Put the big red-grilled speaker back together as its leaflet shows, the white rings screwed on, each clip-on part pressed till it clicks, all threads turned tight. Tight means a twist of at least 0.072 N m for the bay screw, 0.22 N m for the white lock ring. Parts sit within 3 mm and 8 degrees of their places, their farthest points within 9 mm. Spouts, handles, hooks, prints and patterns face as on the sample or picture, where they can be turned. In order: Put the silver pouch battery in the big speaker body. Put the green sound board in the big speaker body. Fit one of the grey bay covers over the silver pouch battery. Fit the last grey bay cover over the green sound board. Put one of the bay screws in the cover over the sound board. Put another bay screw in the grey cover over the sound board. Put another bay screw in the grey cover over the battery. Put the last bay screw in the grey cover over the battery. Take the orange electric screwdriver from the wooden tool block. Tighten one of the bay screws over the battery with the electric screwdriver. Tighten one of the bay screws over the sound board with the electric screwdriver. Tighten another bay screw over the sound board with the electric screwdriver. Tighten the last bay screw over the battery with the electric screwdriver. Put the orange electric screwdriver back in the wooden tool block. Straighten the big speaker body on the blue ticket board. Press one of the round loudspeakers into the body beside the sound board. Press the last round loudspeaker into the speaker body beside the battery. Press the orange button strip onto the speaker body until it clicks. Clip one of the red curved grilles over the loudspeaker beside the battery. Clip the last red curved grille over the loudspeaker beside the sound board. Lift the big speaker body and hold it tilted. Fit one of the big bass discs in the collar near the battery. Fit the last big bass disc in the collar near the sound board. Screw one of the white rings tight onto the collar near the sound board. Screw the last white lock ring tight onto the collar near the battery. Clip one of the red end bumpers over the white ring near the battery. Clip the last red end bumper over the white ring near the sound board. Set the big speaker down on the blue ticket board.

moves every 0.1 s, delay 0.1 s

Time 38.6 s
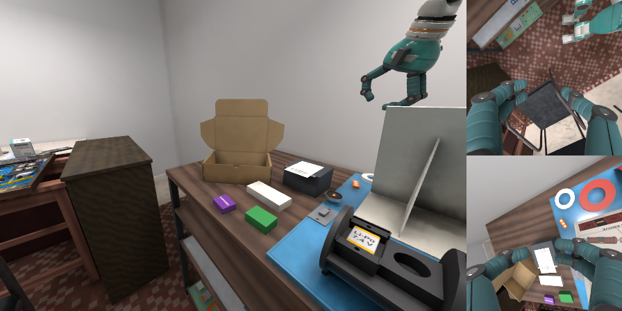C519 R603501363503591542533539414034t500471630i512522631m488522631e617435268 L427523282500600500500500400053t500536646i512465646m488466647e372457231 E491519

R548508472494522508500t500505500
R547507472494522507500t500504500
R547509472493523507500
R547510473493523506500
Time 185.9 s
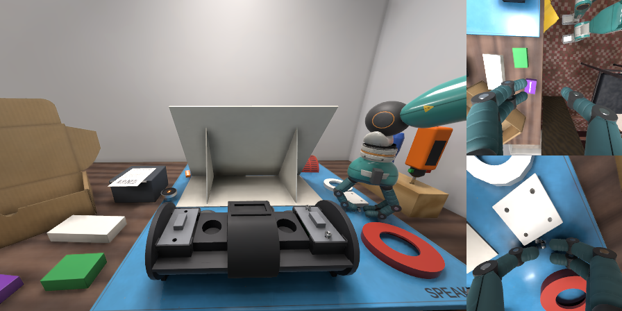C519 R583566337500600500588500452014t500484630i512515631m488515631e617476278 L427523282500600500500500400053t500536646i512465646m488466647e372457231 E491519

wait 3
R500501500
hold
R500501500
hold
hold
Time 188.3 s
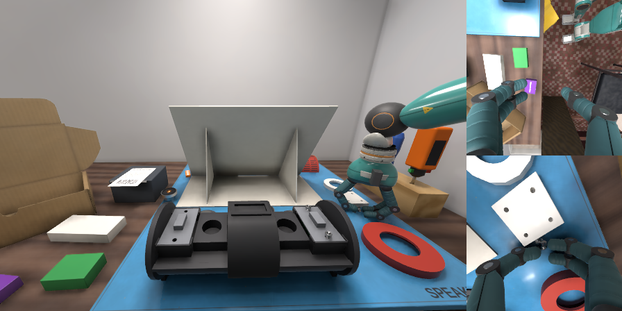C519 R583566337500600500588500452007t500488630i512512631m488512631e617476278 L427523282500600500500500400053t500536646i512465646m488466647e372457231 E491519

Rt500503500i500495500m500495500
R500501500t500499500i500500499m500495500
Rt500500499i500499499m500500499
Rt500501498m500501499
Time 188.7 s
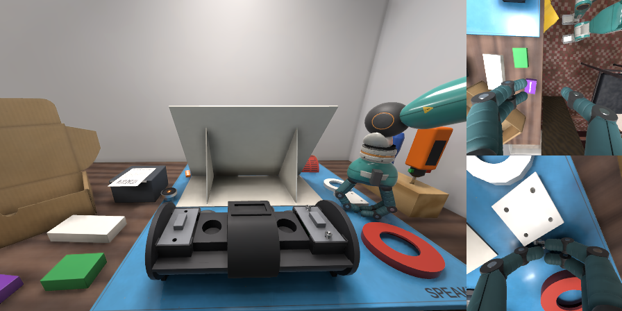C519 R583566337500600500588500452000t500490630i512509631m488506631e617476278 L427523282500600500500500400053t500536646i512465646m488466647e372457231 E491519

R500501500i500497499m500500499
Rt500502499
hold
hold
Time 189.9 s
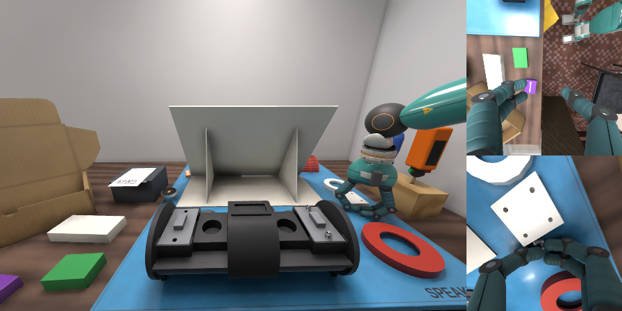C519 R583566337500600500588500452000t500491629i512509630m488506630e617477278 L427523282500600500500500400053t500536646i512465646m488466647e372457231 E491519

R499500497
R499500496
R499500494
R499499494
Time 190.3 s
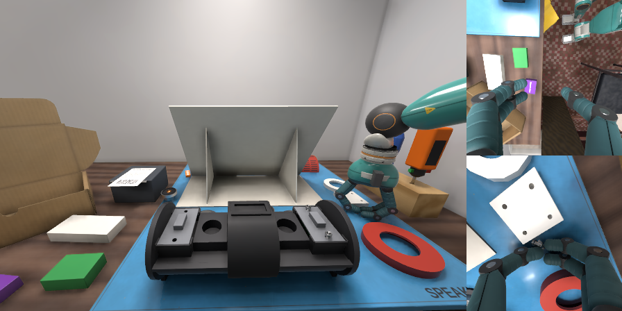C519 R582566336500600500588500453000t500491629i512508630m488506630e618476278 L427523282500600500500500400053t500536646i512465646m488466647e372457231 E491519

R499497496
R500494499
R500491500
R500492500
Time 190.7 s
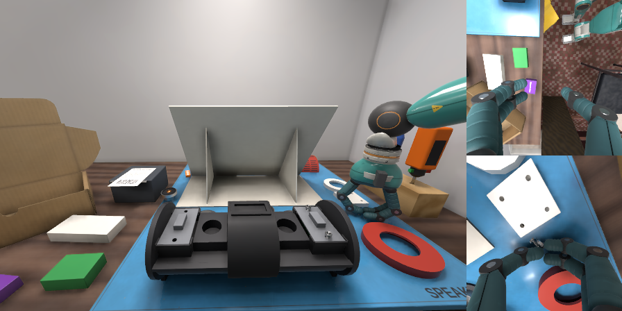C519 R582565334500600500588500452000t500491629i512508630m488506630e619474277 L427523282500600500500500400053t500536646i512465646m488466647e372457231 E491519

R500493500
hold
hold
hold
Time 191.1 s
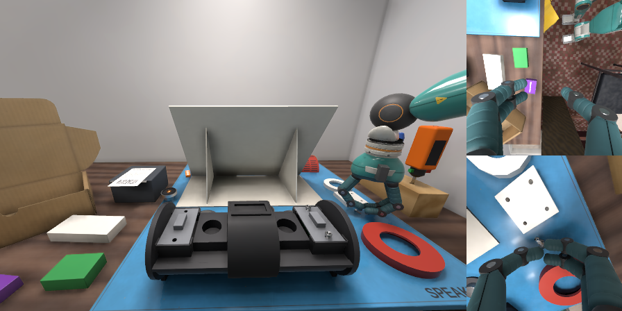C519 R582562334500600500588500452000t500491629i512508630m488506630e619474276 L427523282500600500500500400053t500536646i512465646m488466647e372457231 E491519

hold
R500497500
R500495500
R501494503
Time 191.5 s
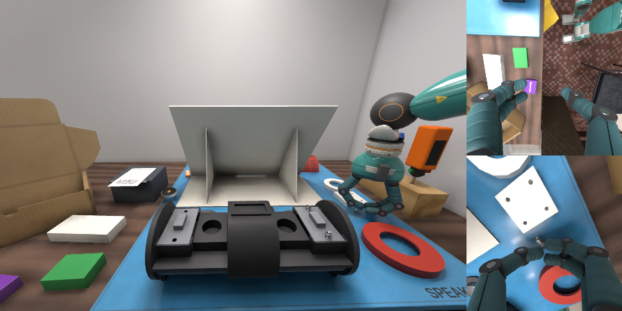C519 R582561334500600500588500452000t500491629i512508630m488506630e619473276 L427523282500600500500500400053t500536646i512465646m488466647e372457231 E491519

R502496505
R503498508
R504499509
R504500509
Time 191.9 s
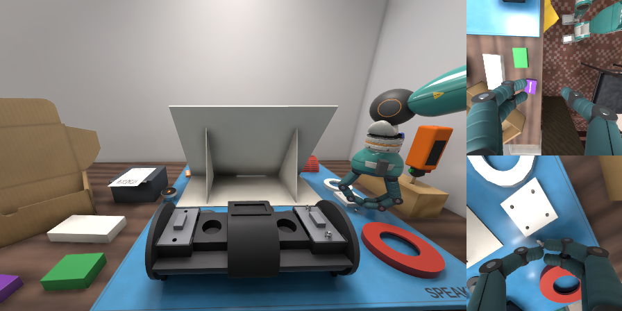C519 R583560337500600500588500452000t500491629i512508630m488506630e619473277 L427523282500600500500500400053t500536646i512465646m488466647e372457231 E491519

R503500508
R503500509
R504500509
R504500509
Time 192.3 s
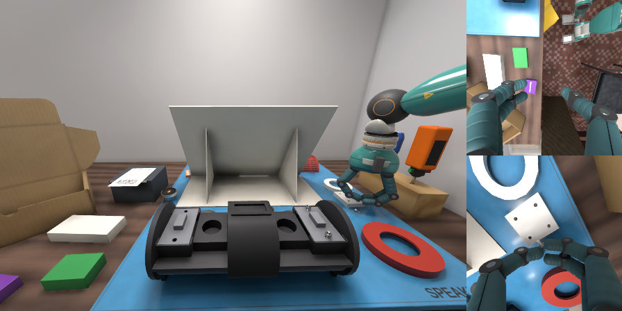C519 R585560341500600500588500452000t500491629i512508630m488506630e617474279 L427523282500600500500500400053t500536646i512465646m488466647e372457231 E491519

R504500509
R503500508
R503500507
hold
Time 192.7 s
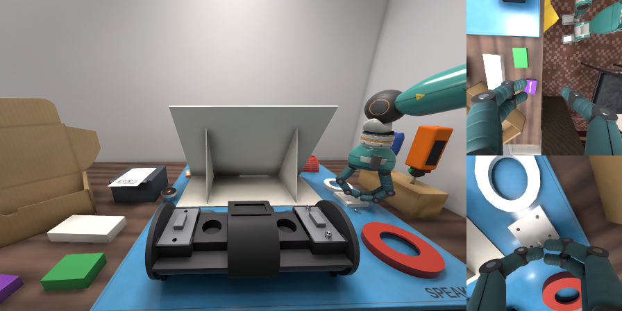C519 R587560345500600500588500452000t500491629i512508630m488506630e614475280 L427523282500600500500500400053t500536646i512465646m488466647e372457231 E491519

hold
hold
R503497502
R506495503501498500500
R506495503502490498500
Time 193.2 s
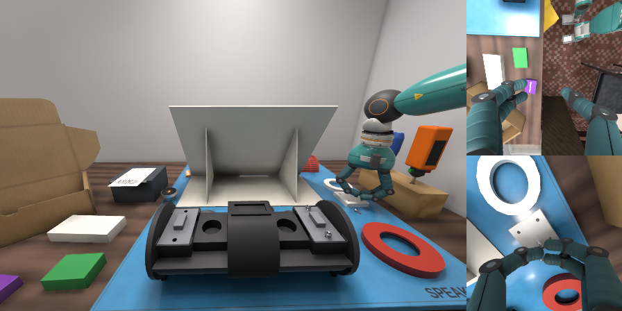C519 R588559346501600500588500453000t500491629i512508630m488506630e615475280 L427523282500600500500500400053t500536646i512465646m488466647e372457231 E491519

R505497502502480496500
R503499501503474494500
R502500501503471493500
R501499501502469493500
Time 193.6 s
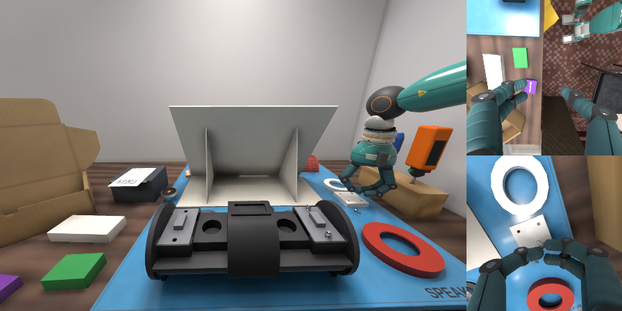C519 R590558346507600505598494482000t500491629i512508630m488506630e615474280 L427523282500600500500500400053t500536646i512465646m488466647e372457231 E491519

R501500501502469492500
R502500500501469491500
R501500500500469491500
R501500501500470490500e499494501
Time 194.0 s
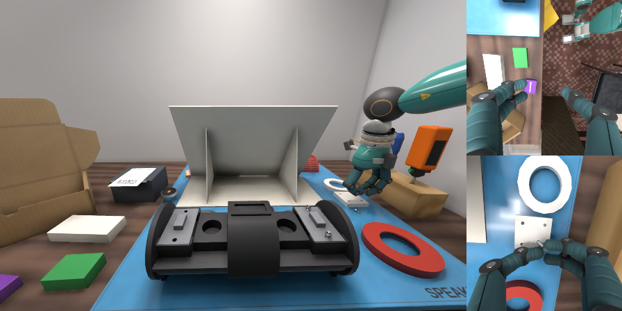C519 R591558347514598512596483524000t500491629i512508630m488506630e616473279 L427523282500600500500500400053t500536646i512465646m488466647e372457231 E491519

R501501500499470490500
R501500500498470489500
R501500500497471489500
R501501500497471488500
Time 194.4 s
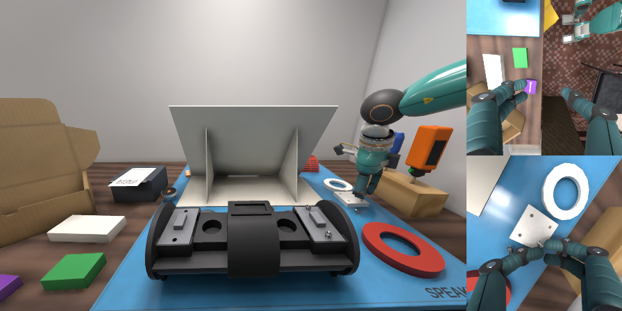C519 R591558347523595519571470564000t500491629i512508630m488506630e616471280 L427523282500600500500500400053t500536646i512465646m488466647e372457231 E491519

R501501501496471487500
R501500500495471487500
R501500500495472487500
R501502500495475488500
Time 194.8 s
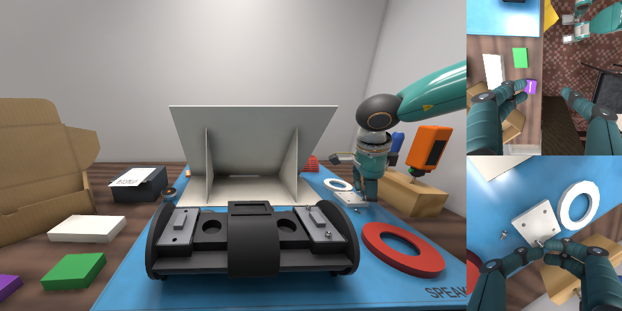C519 R592558347532591526524466591000t500491629i512508630m488506630e614470281 L427523282500600500500500400053t500536646i512465646m488466647e372457231 E491519

R500502501495480490500
R500503500497488493500
R500505500
R500504500500499500500
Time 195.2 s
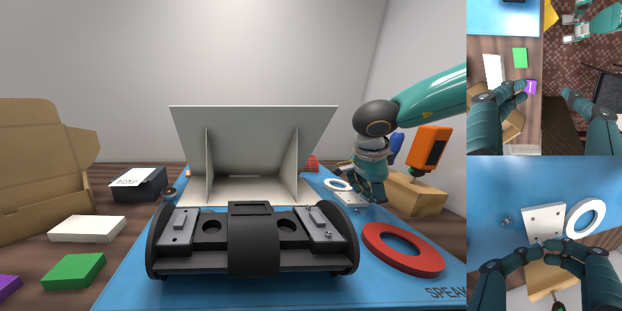C519 R592558348537588530497469595000t500491629i512508630m488506630e613470281 L427523282500600500500500400053t500536646i512465646m488466647e372457231 E491519

hold
hold
hold
R502502499
R503503499
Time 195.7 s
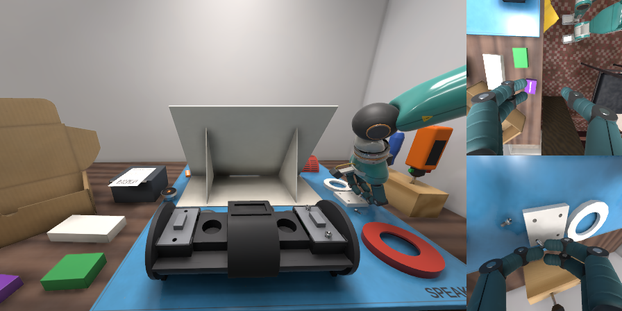C519 R592559348537588530496469595000t500491629i512508630m488506630e613471281 L427523282500600500500500400053t500536646i512465646m488466647e372457231 E491519

hold
hold
hold
R500501500
hold
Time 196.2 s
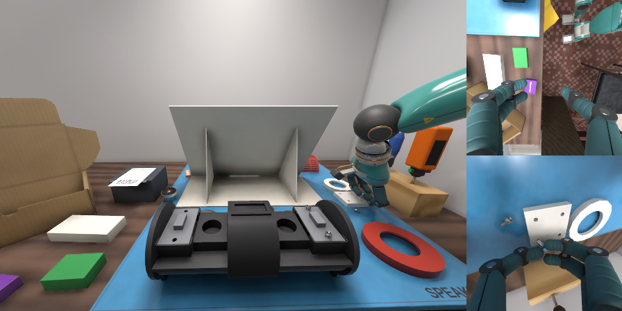C519 R593560348537588530496469595000t500491629i512508630m488506630e614471281 L427523282500600500500500400053t500536646i512465646m488466647e372457231 E491519

R500501500
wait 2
R500501500
R501502500
R502502501
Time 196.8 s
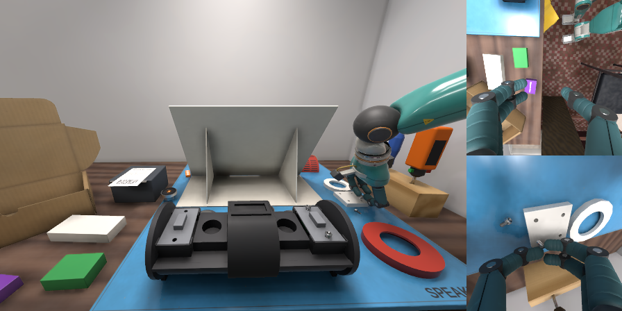C519 R593561348537588530496469595000t500491629i512508630m488506630e613471281 L427523282500600500500500400053t500536646i512465646m488466647e372457231 E491519

R502501501
R502501500
R502502500
hold
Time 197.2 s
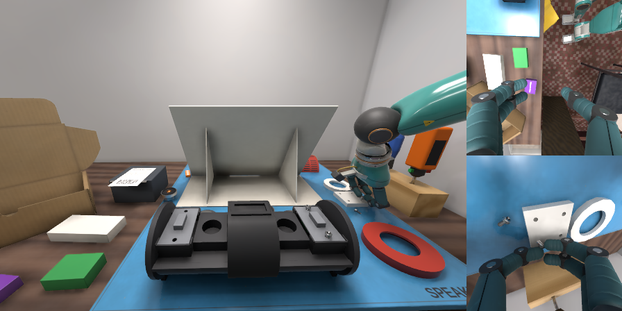C519 R594562348537588530496469595000t500491629i512508630m488506630e614472281 L427523282500600500500500400053t500536646i512465646m488466647e372457231 E491519

hold
hold
R499499500503500496500
R499498499506500492500
R499499499507500491500
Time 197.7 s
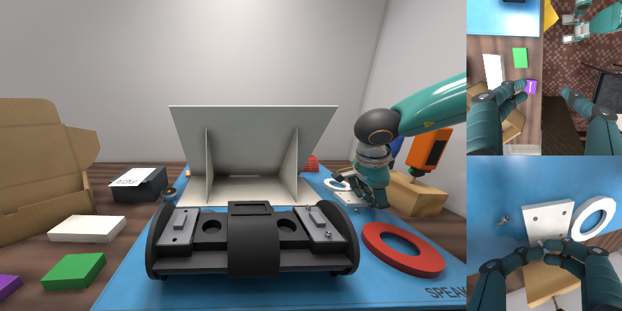C519 R594561348540585533494467594000t500491629i512508630m488506630e613472282 L427523282500600500500500400053t500536646i512465646m488466647e372457231 E491519

R499499500507500492500
R499500500504500495500
hold
hold
